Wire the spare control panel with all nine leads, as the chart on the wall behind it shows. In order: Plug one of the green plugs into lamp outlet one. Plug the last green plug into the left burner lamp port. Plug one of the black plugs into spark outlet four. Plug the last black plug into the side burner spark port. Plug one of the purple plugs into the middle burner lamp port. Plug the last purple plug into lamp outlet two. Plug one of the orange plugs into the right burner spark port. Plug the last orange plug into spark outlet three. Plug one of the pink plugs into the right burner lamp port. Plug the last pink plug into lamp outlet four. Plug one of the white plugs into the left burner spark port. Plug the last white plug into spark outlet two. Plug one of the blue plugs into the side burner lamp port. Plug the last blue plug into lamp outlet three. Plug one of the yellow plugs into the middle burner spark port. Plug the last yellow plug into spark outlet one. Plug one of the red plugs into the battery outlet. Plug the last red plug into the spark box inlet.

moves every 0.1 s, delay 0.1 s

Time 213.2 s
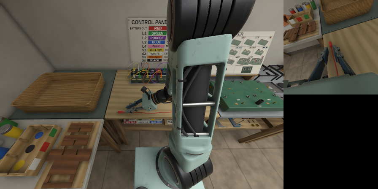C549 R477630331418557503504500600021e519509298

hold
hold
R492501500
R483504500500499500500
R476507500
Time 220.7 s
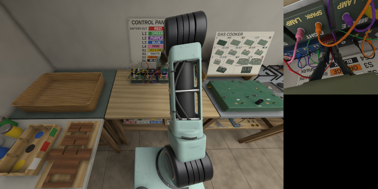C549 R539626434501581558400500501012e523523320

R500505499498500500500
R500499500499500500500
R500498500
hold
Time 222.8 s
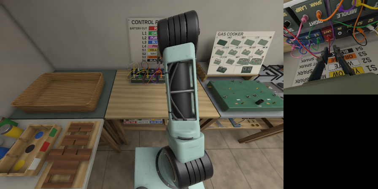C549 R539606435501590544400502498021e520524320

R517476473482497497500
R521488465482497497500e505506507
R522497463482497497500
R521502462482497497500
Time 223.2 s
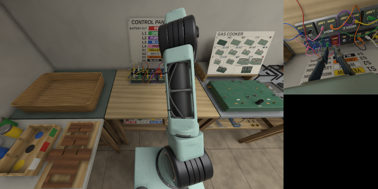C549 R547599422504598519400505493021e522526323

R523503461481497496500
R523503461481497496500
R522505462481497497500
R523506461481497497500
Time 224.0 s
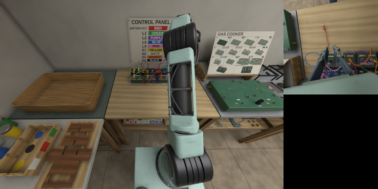C549 R566603388513593467402507480021e527532328

R521514464481497497500
R521516464481497497500
R521518465482497497500
R519522468482497497500
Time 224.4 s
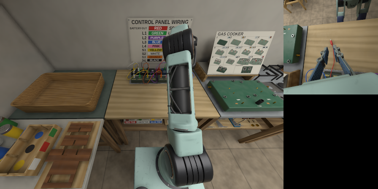C549 R575610372519581444404504474021e528536332

R517527472482497497500e496524516
R513532479482497497500
R508534485484497497500
R505529492488497497500
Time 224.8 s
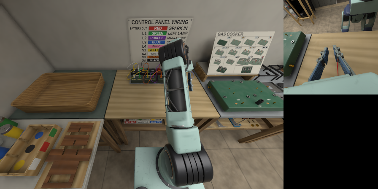C549 R580623362524563426405500469021e528549340

R502521497493498498500
R500511499
R500505500
hold
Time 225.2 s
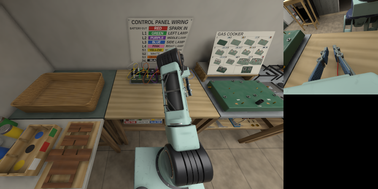C549 R581629361527557422405500468021e527555342

hold
R500500500
hold
R499500501
R497497508
R494494515
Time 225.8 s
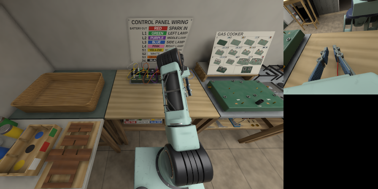C549 R581629362527557423405500468021e528556343

R494494516
R495495513
R497497509500501500500
R499499504
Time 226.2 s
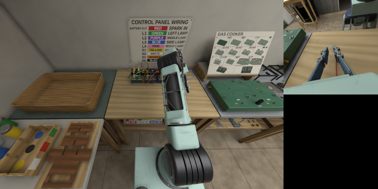C549 R578627368527558423405500468021e530560344

hold
hold
R498501502503500501500
R495503506507501502500
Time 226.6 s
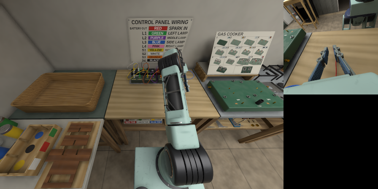C549 R578627369526558423405500468021e530560344

R492503508510502504500
R491504510512503505500
R492504508511503504500
R495503506508502502500
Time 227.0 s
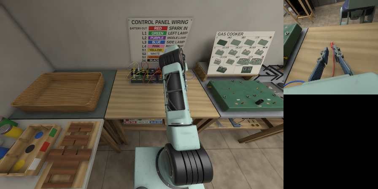C549 R575628373520570432404500472021e530553342

R497502503504500501500
hold
hold
hold
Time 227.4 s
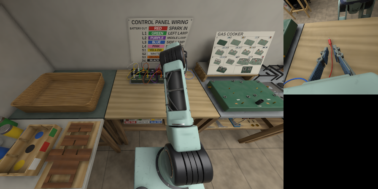C549 R574629374519574435404500472021e530551341

R503502493
R505504484501499500500
R506506477501498500500
R507509475500498500500
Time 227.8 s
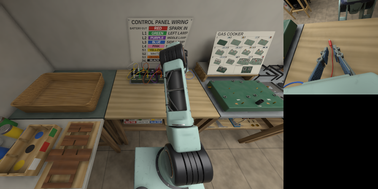C549 R575630369519575436404500471021e528546338

R505512482
R502512492
R500511498
R500508500
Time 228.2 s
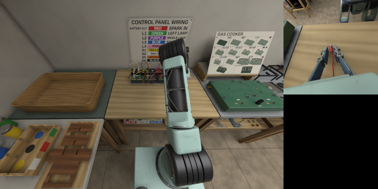C549 R577635363520574436405500470021e527544337

R500504500
hold
hold
R500502500500499500479
hold
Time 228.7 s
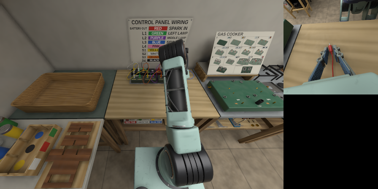C549 R577636363520574436405500470021e527545337

hold
hold
hold
hold
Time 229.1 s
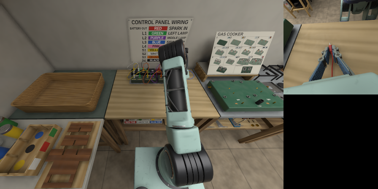C549 R577636363521574436405500469012e527545337

R501495501502501500500e497496497
R500484502504501501500
R495471506509501501500
R490464513514502502500
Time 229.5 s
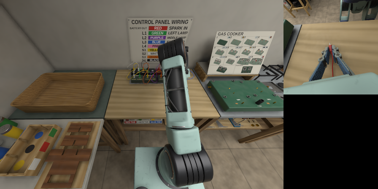C549 R576632363519577439405500470012e526538333

R484464520517503503500
R479469527517504503500
R476473531517503503500
R475474532518503503500
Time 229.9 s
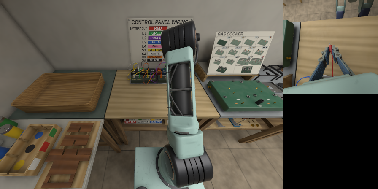C549 R569617373514590460403504475012e525526323

R475473532519503504500
R475474532519503504500
R475476534519503503500
R474479535519503503500
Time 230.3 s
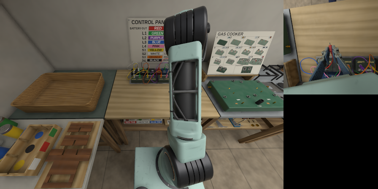C549 R558606388509599486402506481012e523519315

R473483535518503503500
R472486536518503503500e491492487
R471489537519503503500e490493488
R470492538519503503500
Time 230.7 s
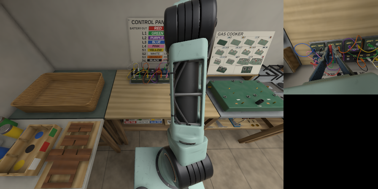C549 R546599403505599513401507487012e520516310

R470495539519503504500
R470498539519502503500
R471503538519503503500
R471508537520503503500
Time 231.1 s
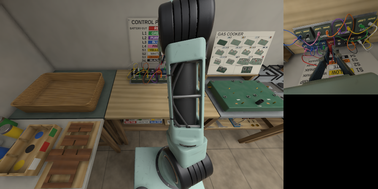C549 R533597421502592540400505493012e516515308

R477519531519503503500
R483532522519503503500
R491539512518502503500
R498540504516502502500
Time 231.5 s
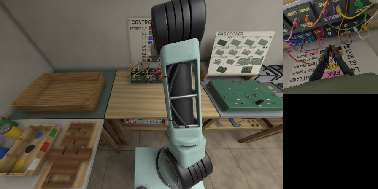C549 R524607433501577563400502499012e516516309

R502532500512502502500
R502523499506501501500
R501515499502500500500
R499508499
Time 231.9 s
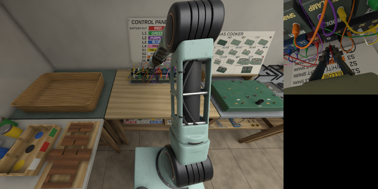C549 R524619433501567574400500502012e525517313

R500504499
hold
R500501500
hold
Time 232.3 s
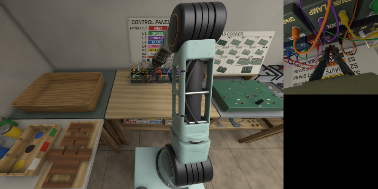C549 R525620433501567574400500502012e526517313

hold
R500504500501500500500
R501508499
R501508499
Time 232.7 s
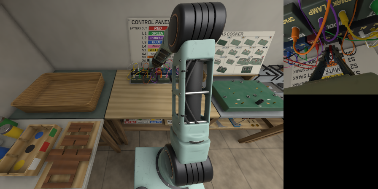C549 R525621433501566575400500502012e527518314

R500506500
R499505500
R500505500
R500505500
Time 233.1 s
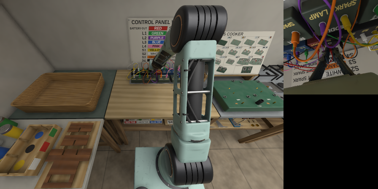C549 R525624433501566575400500502012e528519315

R500504500
hold
hold
R500508500
R500512500
